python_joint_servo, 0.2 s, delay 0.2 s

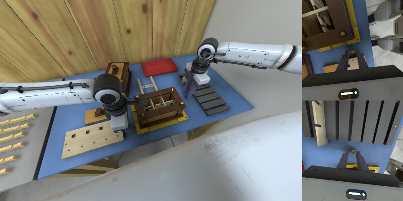R joints 85 68 -94 108 -94 82 -45, 425 -342 893, 0 0 -100, -100 7 0, 30. L joints 87 19 -97 114 84 -84 -2, 341 22 892, 0 0 -100, -99 14 0, 30. Torso joints 381. Base. Head -19 54. Camera 139 -24 1340, 56 -19 -81, -32 -95 0
right.servo_j([1.492, 1.180, -1.647, 1.881, -1.646, 1.436, -0.791])
right.gripper.move(0.030)
left.servo_j([1.512, 0.324, -1.696, 1.985, 1.458, -1.459, -0.036])
left.gripper.move(0.030)
torso.move(0.381)
base.move(0.000, 0.000, 0.000)
head.move(-0.330, 0.941)

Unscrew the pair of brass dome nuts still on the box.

right.servo_j([1.555, 1.194, -1.581, 1.958, -1.588, 1.548, -0.188])
left.servo_j([1.621, 0.305, -1.602, 1.949, 1.611, -1.538, -0.615])
torso.move(0.382)
